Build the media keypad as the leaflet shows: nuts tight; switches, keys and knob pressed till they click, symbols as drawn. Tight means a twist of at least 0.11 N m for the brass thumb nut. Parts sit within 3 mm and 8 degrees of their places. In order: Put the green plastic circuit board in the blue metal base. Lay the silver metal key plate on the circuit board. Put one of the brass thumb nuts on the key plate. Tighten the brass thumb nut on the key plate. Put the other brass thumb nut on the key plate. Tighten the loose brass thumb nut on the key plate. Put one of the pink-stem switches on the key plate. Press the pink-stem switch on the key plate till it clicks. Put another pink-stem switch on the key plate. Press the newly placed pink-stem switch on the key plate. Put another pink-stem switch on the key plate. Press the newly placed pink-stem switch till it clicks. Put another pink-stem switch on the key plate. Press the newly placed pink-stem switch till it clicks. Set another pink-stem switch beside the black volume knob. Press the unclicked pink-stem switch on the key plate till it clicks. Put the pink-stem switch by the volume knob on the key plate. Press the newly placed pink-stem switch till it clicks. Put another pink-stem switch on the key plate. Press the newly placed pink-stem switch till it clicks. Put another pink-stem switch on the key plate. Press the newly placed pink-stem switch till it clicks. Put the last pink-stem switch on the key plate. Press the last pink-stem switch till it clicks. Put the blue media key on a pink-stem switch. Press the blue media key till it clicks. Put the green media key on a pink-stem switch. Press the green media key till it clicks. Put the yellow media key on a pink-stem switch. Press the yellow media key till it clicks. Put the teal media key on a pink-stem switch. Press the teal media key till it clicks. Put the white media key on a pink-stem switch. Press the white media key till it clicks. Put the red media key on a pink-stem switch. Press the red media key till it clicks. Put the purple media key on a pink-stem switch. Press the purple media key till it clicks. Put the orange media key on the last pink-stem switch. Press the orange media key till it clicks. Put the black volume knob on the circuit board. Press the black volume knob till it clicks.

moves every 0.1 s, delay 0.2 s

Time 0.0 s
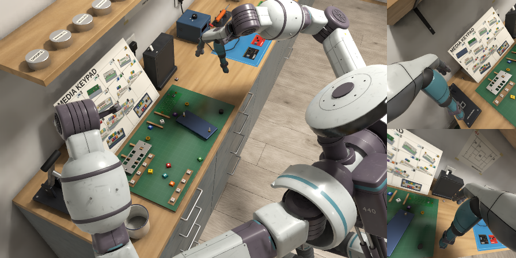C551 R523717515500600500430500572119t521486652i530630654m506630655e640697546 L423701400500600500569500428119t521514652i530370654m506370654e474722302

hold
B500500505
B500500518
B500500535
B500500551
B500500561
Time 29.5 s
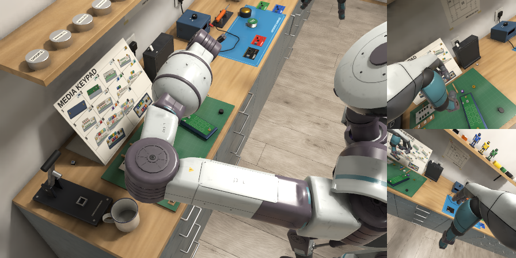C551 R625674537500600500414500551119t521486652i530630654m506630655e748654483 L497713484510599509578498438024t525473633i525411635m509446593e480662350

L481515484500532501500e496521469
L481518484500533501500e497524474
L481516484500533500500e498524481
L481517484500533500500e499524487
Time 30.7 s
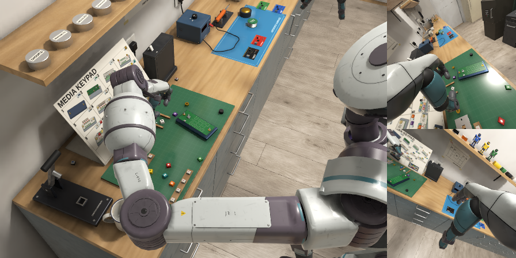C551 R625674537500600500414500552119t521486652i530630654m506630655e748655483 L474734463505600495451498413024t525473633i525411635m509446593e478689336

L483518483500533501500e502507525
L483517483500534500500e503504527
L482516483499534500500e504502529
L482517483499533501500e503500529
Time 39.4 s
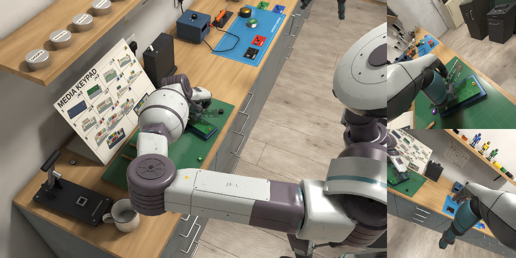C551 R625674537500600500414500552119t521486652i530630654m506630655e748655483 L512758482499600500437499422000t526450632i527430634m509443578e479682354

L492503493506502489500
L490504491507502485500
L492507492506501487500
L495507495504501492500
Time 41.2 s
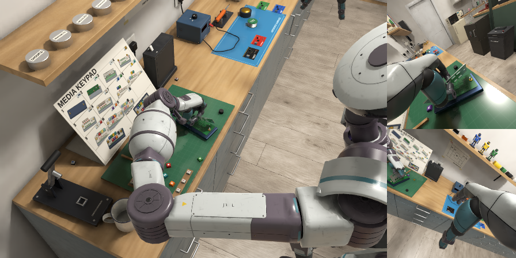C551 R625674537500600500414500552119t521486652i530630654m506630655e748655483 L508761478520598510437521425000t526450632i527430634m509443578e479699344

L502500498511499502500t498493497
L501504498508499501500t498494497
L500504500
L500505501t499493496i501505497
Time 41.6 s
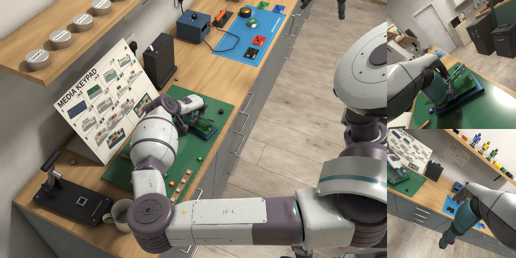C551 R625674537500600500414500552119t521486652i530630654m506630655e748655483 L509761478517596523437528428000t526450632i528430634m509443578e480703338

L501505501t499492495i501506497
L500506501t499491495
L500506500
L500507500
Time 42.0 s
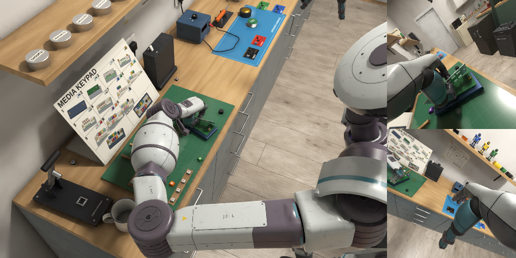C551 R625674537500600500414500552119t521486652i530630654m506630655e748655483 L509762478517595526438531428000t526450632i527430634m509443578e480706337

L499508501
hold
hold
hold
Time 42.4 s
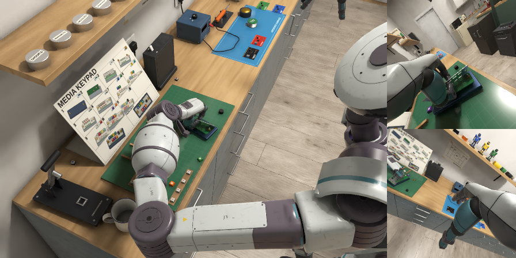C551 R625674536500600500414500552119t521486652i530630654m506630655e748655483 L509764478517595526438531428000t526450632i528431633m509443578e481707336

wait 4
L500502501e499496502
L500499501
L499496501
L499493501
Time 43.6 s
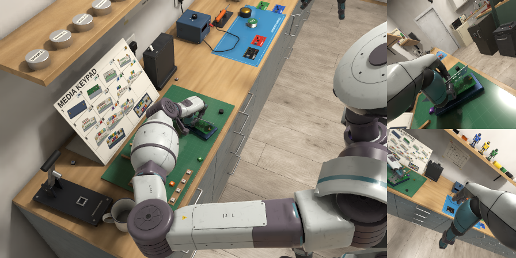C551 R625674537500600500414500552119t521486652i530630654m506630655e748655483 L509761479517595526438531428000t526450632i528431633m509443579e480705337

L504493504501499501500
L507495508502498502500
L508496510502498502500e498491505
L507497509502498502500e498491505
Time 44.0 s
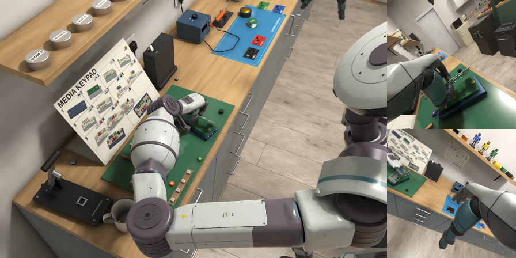C551 R624674537500600500414500552119t521486652i530630654m506630655e748655483 L510758480516595527438531428000t525450633i527431634m509443578e480703337

L504498506e499495502
hold
hold
hold
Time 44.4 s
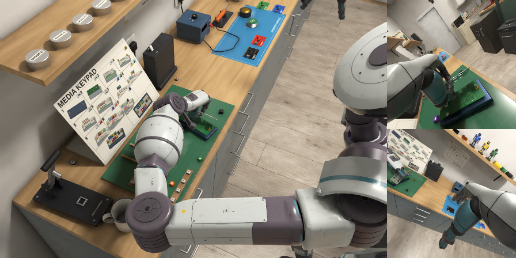C551 R625674537500600500414500552119t521486652i530630654m506630655e748655483 L513757483513595529439531427000t525450633i527431634m509443578e479700339

hold
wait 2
L495500497499503501500t499496498i500501500
L487499492498507501500t500501500i500501500
L476499486497513502500i500499500
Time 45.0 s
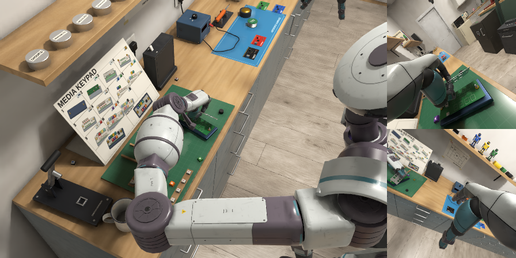C551 R625674537500600500414500552119t521486652i530630654m506630655e748655483 L512757483513595530439531427000t525450633i527431634m509443578e479700339

L467500480496520502500
L461500477495524503500t500500499i500498500e501498517
L458500475494526504500t500501499i500498500e500490523
L457498475494526505500t500505500i499494500m500500501e500487526
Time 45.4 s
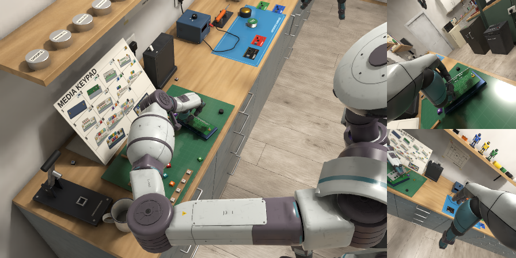C551 R625674537500600500414500552119t521486652i530630654m506630655e748655483 L503757477515596524425527439000t525452633i527430634m509444578e480703340

L458499474494526505500t500512500i499490500m500501506e501487529
L458498474495527506500t499515502i498489501m500500507e502485529
L458499474495527507500t499514502i498489501m500500507e503484528
L458500473496527507500t500511502i499490501m500500507e503485526
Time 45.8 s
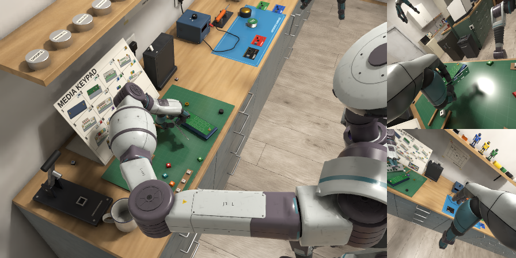C551 R625674537500600500414500552119t521486652i530630654m506630655e748655483 L485757465515598512406518470003t525457633i527424634m509444580e480700349

L458499473496526507500t500506500i499494500m500501506e503484525
L458499473497526508500t500503498m500501505e502484521
L459500473497526508500m500501503e502485517
L464507476498523507500t500500499e502491513
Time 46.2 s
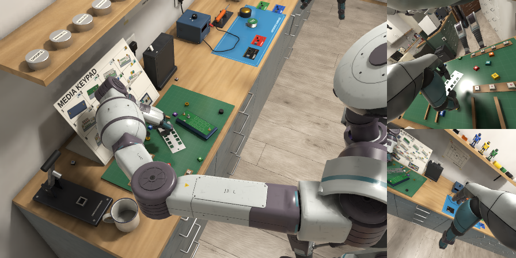C551 R625674537500600500414500552119t521486652i530630654m506630655e748654483 L467757453510599504401509508024t524472635i525411635m509445590e481694359

L470512481499519506500
L482516489499511505500
L494516496498504503500
L499509499
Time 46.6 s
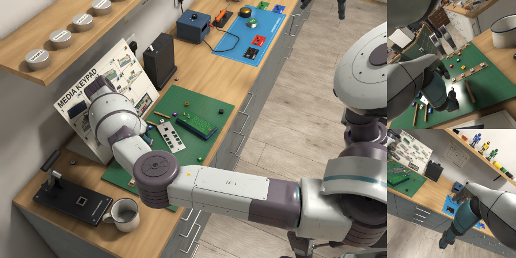C551 R625674537500600500414500552119t521486652i530630654m506630655e748655483 L451759443502600502408501540024t524473633i525411635m509446592e482690364

L500503500
hold
hold
hold
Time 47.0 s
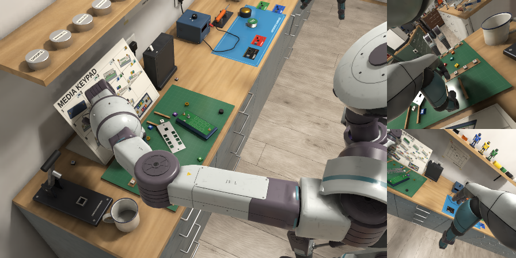C551 R625674537500600500414500552119t521486652i530630654m506630655e748655483 L449763442499600500410500543024t524473633i525411635m509446592e482692365

hold
hold
L500494500
L501486502
L506479512
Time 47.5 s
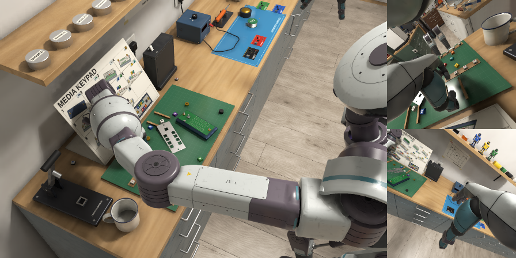C551 R625674537500600500414500552119t521486652i530630654m506630655e748655483 L449763442499600500410499543024t524473633i525411635m509446592e482692365

L511478522e503481518
L515481532e507478527
L517485535e509486530
L514491528e509495523
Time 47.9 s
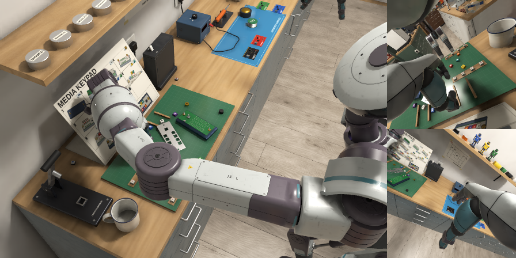C551 R624674536500600500414500552119t521486652i530630654m506630655e748655483 L452755448499600500410499543024t524473633i525411635m509446592e482687368

L508495517e506499515
L503497507e503499505
hold
hold
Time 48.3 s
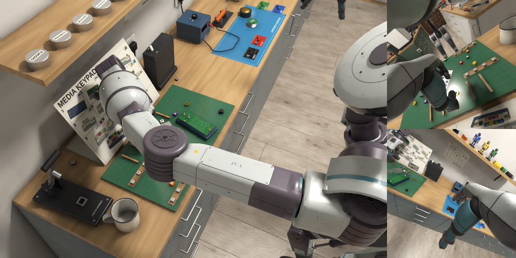C551 R625674537500600500414500552119t521486652i530630654m506630655e748654483 L458751459499600500410499543024t524473633i525411635m509446592e486684378

hold
hold
hold
hold
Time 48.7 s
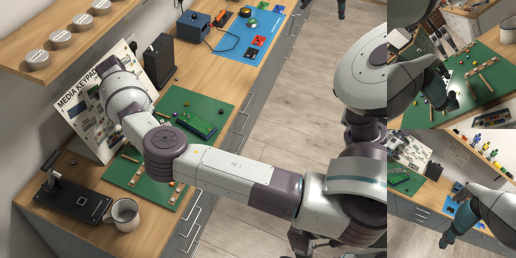C551 R625674537500600500414500552119t521486652i530630654m506630655e748655483 L458751459499600500410499543024t524473633i525411635m509446592e486684379

L500500500
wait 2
L506498497
L515496493
L526492487e490493469
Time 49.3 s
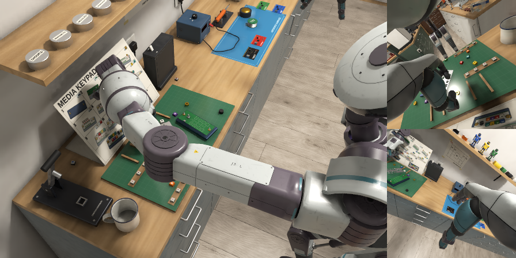C551 R625674537500600500414500552119t521486652i530630654m506630655e748655483 L458751459499600500410499543024t524473633i525411635m509446592e486684379

L536488482e488491463
L541486479e489492462
L541488480e492494465
L531491485e495496475
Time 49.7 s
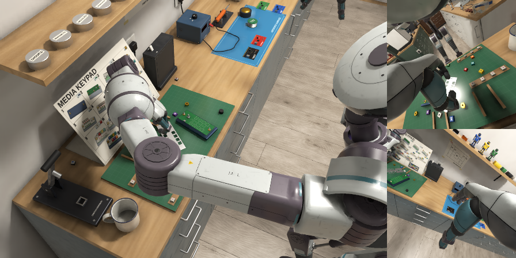C551 R624674537500600500414500551119t521486652i530630654m506630655e748655483 L470747453498600500410498544024t524473633i525411635m509446592e482681367

L520494490500500498500e497498485
L509497496
hold
hold
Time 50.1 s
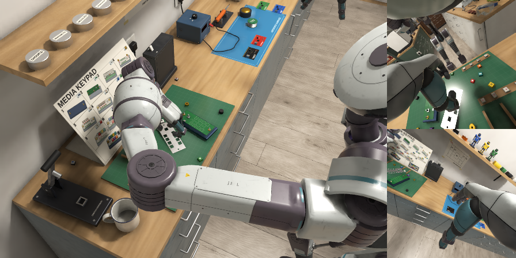C551 R625674537500600500414500551119t521486652i530630654m506630655e748655483 L482744447498600500410498544024t524473633i525411635m509446592e479679356

hold
hold
hold
hold
L499504500500496500500
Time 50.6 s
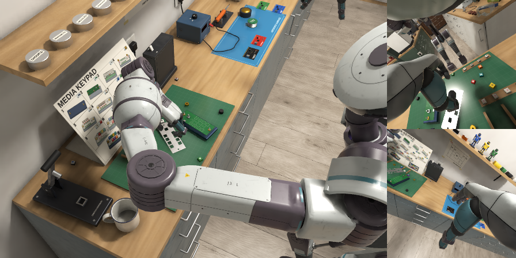C551 R625674537500600500414500552119t521486652i530630654m506630655e748655483 L482743447499600500410499544024t524473633i525411635m509446592e479679355

L498508501500490500500
L497513501500481500500
L495518502501473500500e497510480
L494522502501468500500e497511474
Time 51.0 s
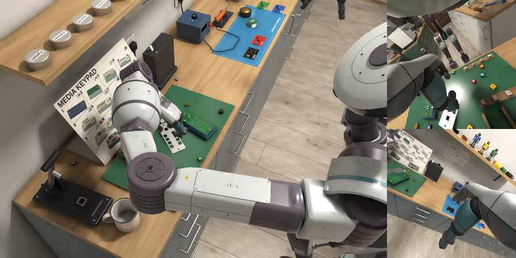C551 R625674537500600500414500552119t521486652i530630654m506630655e748655483 L482746447499600500406499534024t524473633i525411635m509446592e479680354

L494522502501466500500e497512472
L494523502501466500500e498513469
L494524502502467500500e499513469
L495526502502473500500e500513474
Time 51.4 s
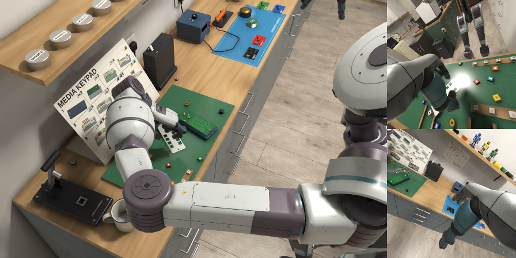C551 R625674537500600500414500552119t521486652i530630654m506630655e748655483 L479755448499600499401499487024t524473633i525411635m509446592e478685345

L497527501502481500500e501513480
L499527500501490500500e501514490
L499522500501496500500e501511496
L500517500
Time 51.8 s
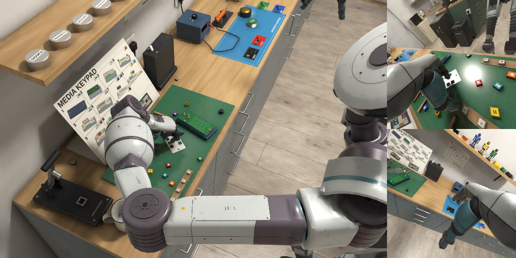C551 R625674537500600500414500552119t521486652i530630654m506630655e748655483 L478766449499600499411499454024t524473633i525411635m509446592e478690336

L500510500
L500504500
Li500500501
hold
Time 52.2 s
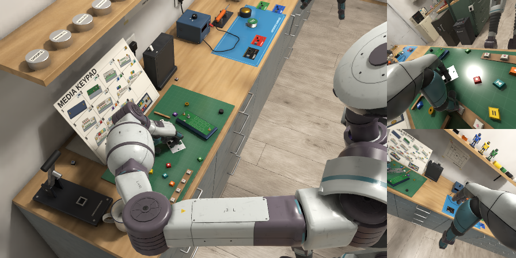C551 R625674537500600500414500552119t521486652i530630654m506630655e748655483 L478772449499600500412500452024t524473633i525411634m509446592e478694335

hold
L501503496
L503503493
L505503491i500499502
L506503490
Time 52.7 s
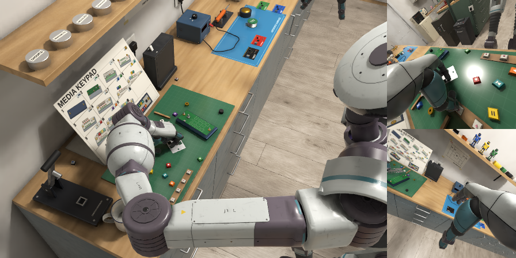C551 R625674537500600500414500552119t521486652i530630654m506630655e748655483 L478772448500600500412500452023t524472633i525412634m509446592e478694334

L505503489i499498501
L505503489t503501501
L503498491
L503493496t501501500i500499501e500493494
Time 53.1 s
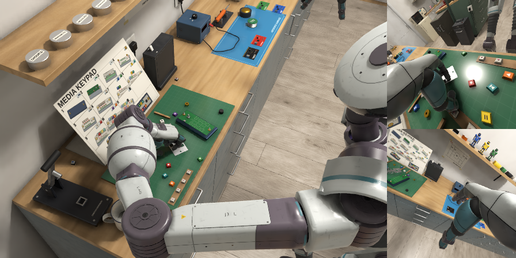C551 R625674537500600500414500552119t521486652i530630654m506630655e748655483 L480771445499600500412499452024t523472633i525411635m509446592e478694331

L503487507t499500500i500501500e499490505
L503487518i500501499e499493515
L503492527e499497524
L504497530e500500528
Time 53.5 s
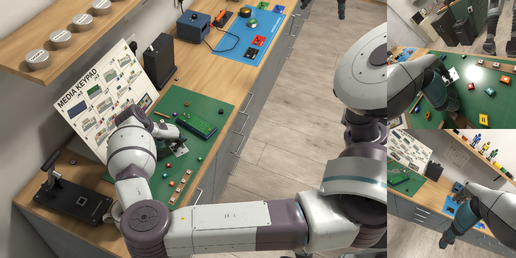C551 R625674536500600500414500552119t521486652i530630654m506630655e748655483 L481768445499600500412499452025t525473633i525410636m509446592e478691329

L503499526e501501525
L502498519e501500518
L501500509
hold
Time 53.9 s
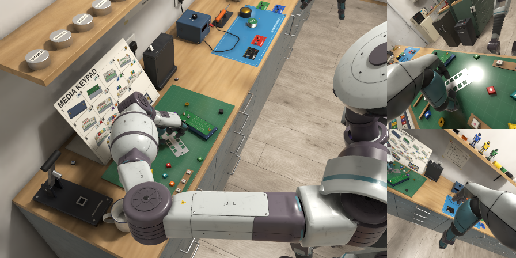C551 R625674537500600500414500552119t521486652i530630654m506630655e748655483 L483766457499600500412499452024t524473634i525411635m509446592e478691340

hold
hold
hold
hold
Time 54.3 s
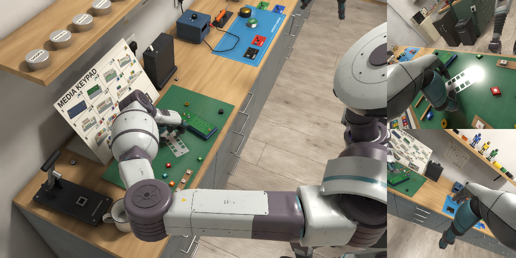C551 R625674537500600500414500552119t521486652i530630654m506630655e748655483 L483766458499600500412499452024t524473634i525411635m509446592e478691342

hold
L501505498500498500500
L502510497500497500500
L502513496500496500500
L502513497501497500500
L501511499501498500500
